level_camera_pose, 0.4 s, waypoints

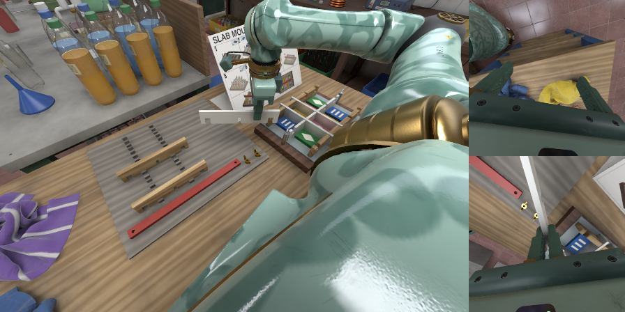R 64 329 386, 0 100 1, -2 -1 100, 7. L -474 298 -424, -1 100 1, -98 0 -22, 110. Base. Head -48 54. Camera 1310, 0 81 59, 100 0 0
R516582346500600501498499600007 L381574144499600501402500478110 B500500500 E500500

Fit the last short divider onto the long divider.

R552582359501600500538499592000 L381574144499600501402499478110
